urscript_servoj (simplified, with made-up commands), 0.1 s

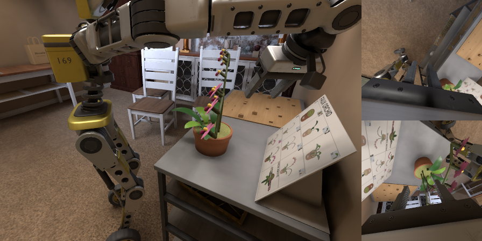R joints 115 60 -123 40 -42 103 80, 465 -487 1105, 3 55 -83, -99 14 6, 64. L joints 130 75 -94 130 -65 105 118, 303 280 1165, 14 0 -99, 86 -50 12, 26. Torso joints 450. Base. Camera 137 -824 1244, 27 84 -46, 95 -30 0
right: servoj([2.0040, 1.0501, -2.1433, 0.7031, -0.7285, 1.7978, 1.4050])
right: rq_move(106)
left: servoj([2.2719, 1.3021, -1.6346, 2.2618, -1.1430, 1.8376, 2.0647])
left: rq_move(195)
set_torso([0.450])
set_base([0.000, 0.000, 0.0000])

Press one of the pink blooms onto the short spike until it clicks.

right: servoj([1.9560, 1.0618, -2.1547, 0.6132, -0.6902, 1.8738, 1.4737])
set_base([0.000, 0.000, -0.0001])
